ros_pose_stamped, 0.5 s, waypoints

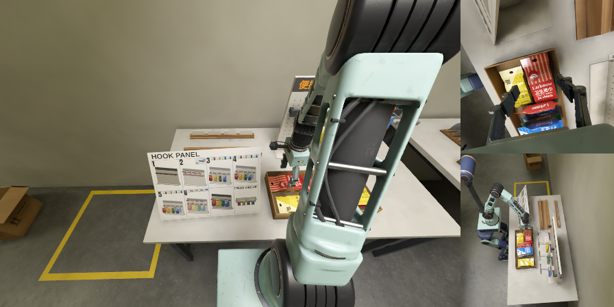R 391 -115 124, 0 -5 -100, 100 3 0, 92. Base. Camera -2 134 715, 66 -1 -75, -2 -100 0
pose: {position: {x: 0.3913, y: -0.1155, z: 0.1244}, orientation: {x: 0.695, y: 0.719, z: -0.016, w: 0.015}}
gripper: {position: 0.0923}
base: {forward: 0.0000, left: 0.0000, turn_left: 0.000}

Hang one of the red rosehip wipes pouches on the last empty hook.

pose: {position: {x: 0.3952, y: -0.1184, z: 0.1034}, orientation: {x: 0.689, y: 0.725, z: -0.016, w: 0.016}}
gripper: {position: 0.0893}
base: {forward: 0.0000, left: -0.0001, turn_left: 0.000}
